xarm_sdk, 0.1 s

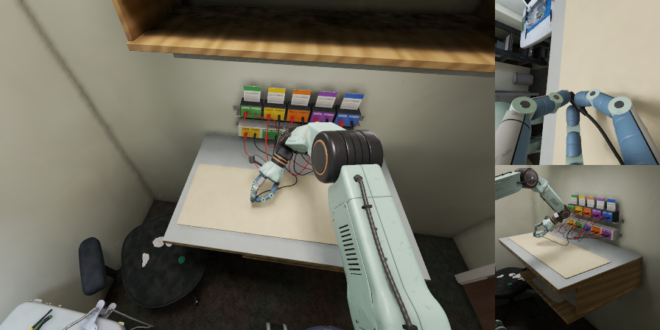R 450 247 885, -62 44 -64, 52 -38 -77, 11, tips 0 -19 147, 10 -1 143, -11 -1 143. Base. Head 8 50. Camera 46 221 1555, 64 9 -77, 14 -99 0
arm.set_servo_cartesian([450.4, 247.1, 884.9, -130.1, 0.2, 54.3])
arm.set_gripper_position(63)
arm.move_thumb(0.0, -18.9, 146.6)
arm.move_index(10.1, -1.4, 142.9)
arm.move_middle(-10.8, -0.9, 143.4)
base.move(0.0, 0.0, 0.0)
head.move(8.1, 49.9)

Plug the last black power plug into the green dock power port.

arm.set_servo_cartesian([456.6, 249.4, 892.9, -130.1, 0.2, 50.8])
arm.set_gripper_position(52)
arm.move_thumb(0.0, -19.0, 146.7)
arm.move_index(-9.0, -2.9, 132.1)
arm.move_middle(8.1, -3.1, 132.3)
base.move(0.0, -0.1, 0.0)
